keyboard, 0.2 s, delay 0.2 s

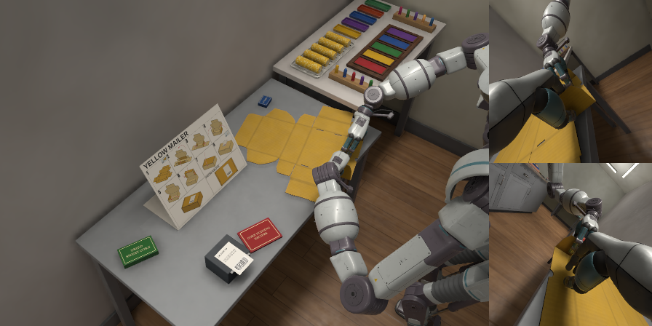R 437 1495 1384, -28 93 -22, -47 -34 -81, 15, tips 21 40 153, 30 76 155, 6 76 154. L 373 1494 1279, 4 93 36, -46 34 -82, 3, tips 22 -49 151, 30 -71 153, 6 -73 153. Base. Camera 1528, 0 75 66, 100 0 0

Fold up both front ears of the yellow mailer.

R> r12 z10 thumb 0 -5 0 index 0 5 0 middle 0 5 0 L> x3 thumb 1 -11 -4 index 0 6 -3 middle 0 3 -1
